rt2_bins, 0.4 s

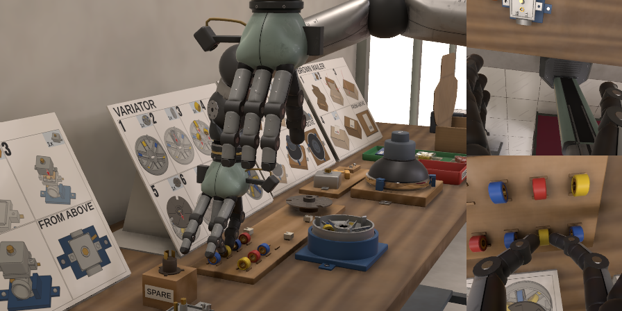R 635 -76 898, 1 6 -100, 2 100 6, 9, tips 0 -14 145, 23 102 129, 0 13 148, -23 102 129. L 414 255 1152, 0 0 -100, 0 -100 0, 126, tips 0 76 145, 23 -74 147, 0 -74 147, -23 -74 147. Base. Camera 110 1018 1309, 41 -89 -21, -91 -42 0

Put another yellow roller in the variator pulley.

0 128 129 139 128 128 128 255 128 132 127 128 122 133 128 123 126 128 122 133 128 128 128 128 128 128 0 128 128 128 128 128 128 128 128 128 128 128 128 128 128 128
